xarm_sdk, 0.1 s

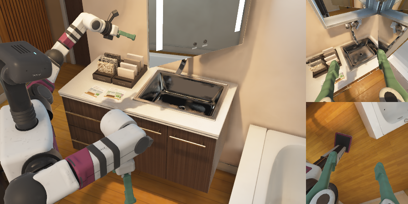R 271 -287 1347, 0 0 -100, 0 -100 0, 100. L 549 567 1366, 79 26 -55, 43 -88 19, 100. Camera 149 -817 2034, 29 74 -60, 93 -37 0
right.set_servo_cartesian([270.5, -286.9, 1346.9, -179.9, 0.0, 0.1])
right.set_gripper_position(850)
left.set_servo_cartesian([548.7, 567.4, 1365.6, 161.1, -54.3, 41.3])
left.set_gripper_position(850)

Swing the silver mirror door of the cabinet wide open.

right.set_servo_cartesian([270.5, -287.1, 1346.9, -180.0, 0.0, 0.0])
left.set_servo_cartesian([551.4, 567.4, 1365.2, 160.4, -54.7, 41.9])
